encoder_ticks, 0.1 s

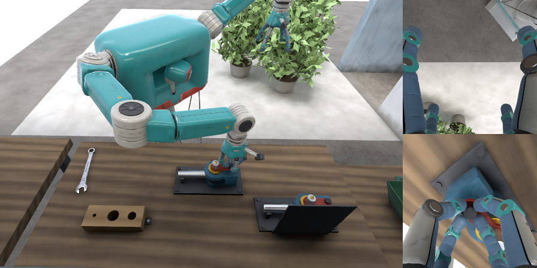R joints 88 31 -81 80 93 -82 -167, 498 -74 106, 0 0 -100, -60 -80 0, 16, tips 0 -15 124, 15 0 123, 0 15 123, -15 0 123. L joints 143 100 -115 121 -57 98 -46, 309 372 349, 0 0 -100, 0 -100 0, 126, tips 0 73 123, 73 0 123, 0 -73 123, -73 0 123. Torso joints 463. Base. Camera 758 -487 727, -50 50 -70, 70 72 1
3049,2400,1123,2959,3100,1120,145,16,0,-15,124,15,0,123,0,15,123,-15,0,123,3674,3186,745,3430,1399,3163,1526,126,0,73,123,73,0,123,0,-73,123,-73,0,123,463,0,0,2048

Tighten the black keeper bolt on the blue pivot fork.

3048,2400,1125,2961,3099,1119,261,0,0,-10,121,9,0,120,0,8,120,-8,0,120,3674,3186,745,3430,1399,3163,1527,126,0,73,123,73,0,123,0,-73,123,-73,0,123,463,0,0,2048
